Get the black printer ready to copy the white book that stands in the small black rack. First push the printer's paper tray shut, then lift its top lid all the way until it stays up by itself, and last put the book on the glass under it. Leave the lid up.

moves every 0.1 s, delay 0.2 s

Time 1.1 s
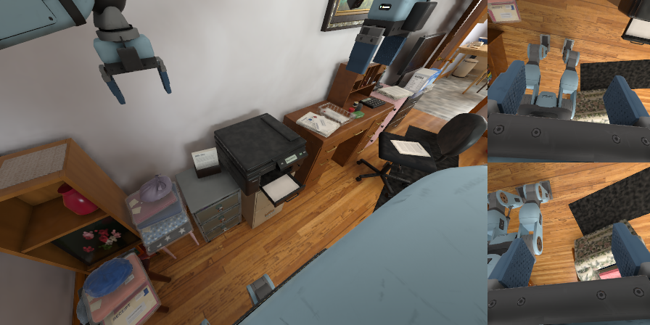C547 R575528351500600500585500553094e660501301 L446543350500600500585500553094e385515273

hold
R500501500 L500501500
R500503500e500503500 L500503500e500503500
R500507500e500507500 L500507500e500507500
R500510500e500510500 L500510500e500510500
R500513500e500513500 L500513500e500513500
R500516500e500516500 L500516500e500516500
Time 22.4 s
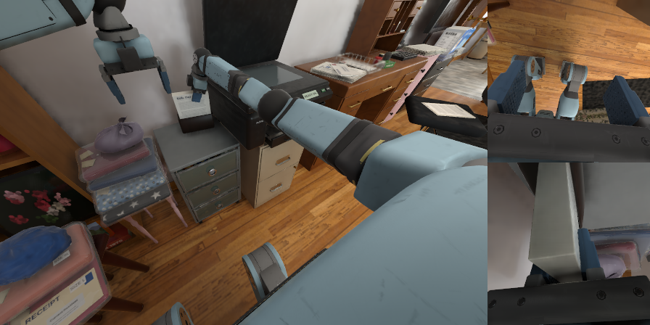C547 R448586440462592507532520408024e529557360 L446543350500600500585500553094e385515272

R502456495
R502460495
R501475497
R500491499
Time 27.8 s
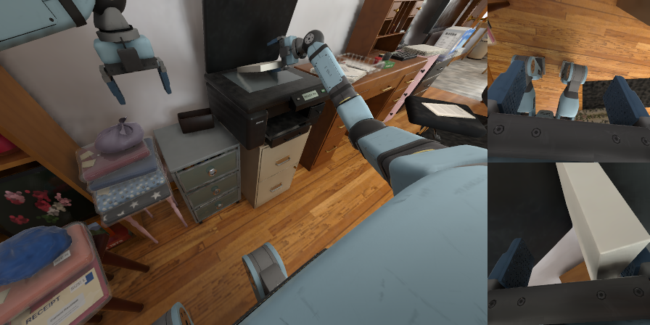C547 R538551463427541555522590462094e604578355 L446543350500600500585500553094e385515273

R500513500488500492500
R502516497486500491500
R505515492488500493500
R509510486493500496500
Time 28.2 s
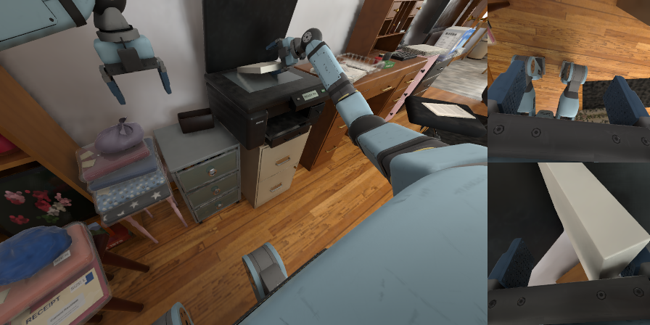C547 R538555463431553549529583452094e603575356 L446543350500600500585500553094e385515273

R513505480
R516501475e525510485
R517498472e528508483
R518489470
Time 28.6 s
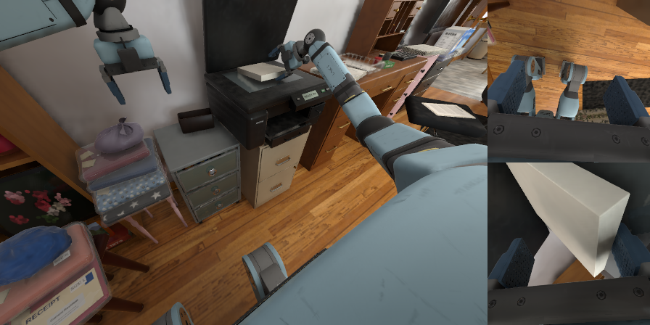C547 R542559456434560544533577445094e609574354 L446543350500600500585500553094e385515273

R520479468
R521477465
R522480463
R523482463e535489477
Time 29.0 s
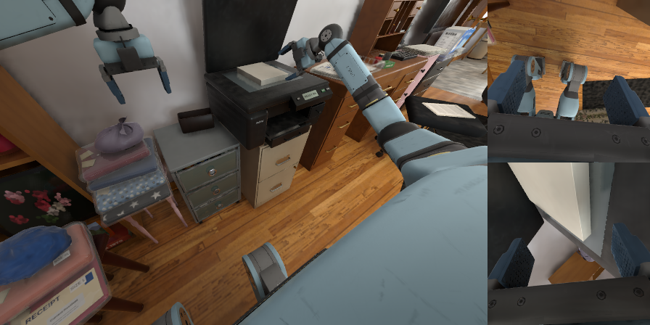C547 R551553442434560545533577445094e622575347 L446543350500600500585500553094e385515273

R523482463e532490476
R523482462e531490474
R521483465e526493476
R513490478
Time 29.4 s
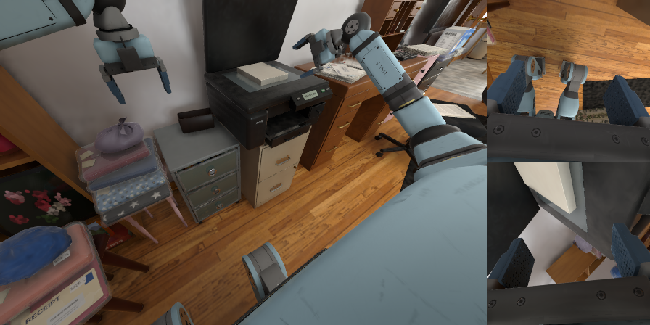C547 R561545426434560545533577445094e638570336 L446543350500600500585500553094e385515273

R504497493
hold
hold
hold
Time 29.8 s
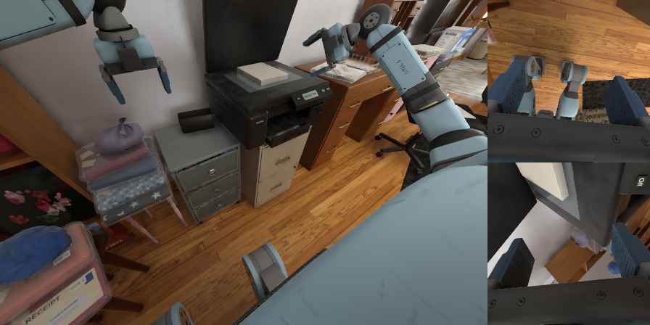C547 R565542418434560544533577445094e644569329 L446543350500600500585500553094e385515273

R500500500
L500500500
R501501501
hold
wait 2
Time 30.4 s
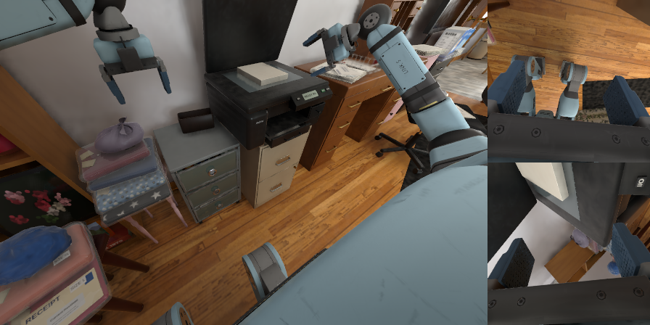C547 R565542418434560544533577445094e644569330 L446543350500600500585500553094e385515273

hold
hold
hold
hold
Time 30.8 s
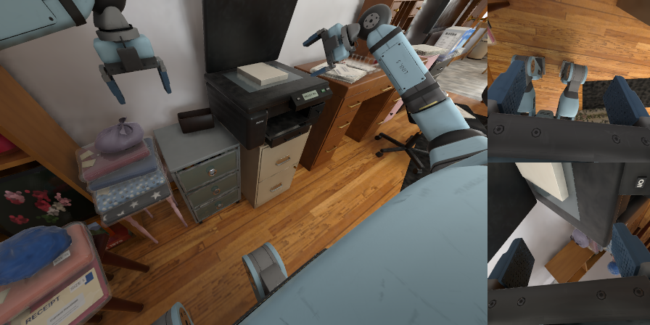C547 R565542418434560544533577445094e644569330 L446543350500600500585500553094e385515273

hold
hold
hold
hold
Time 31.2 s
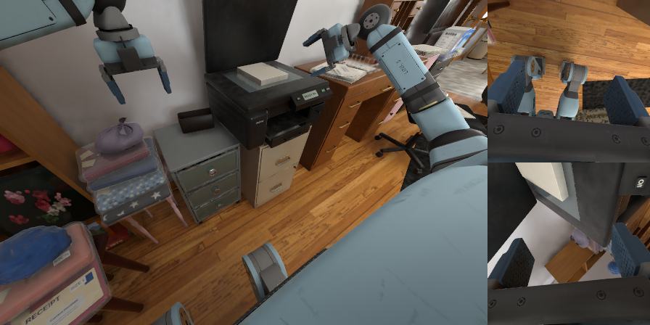C547 R565542418434560544533577445094e644569330 L446543350500600500585500553094e385515273

done
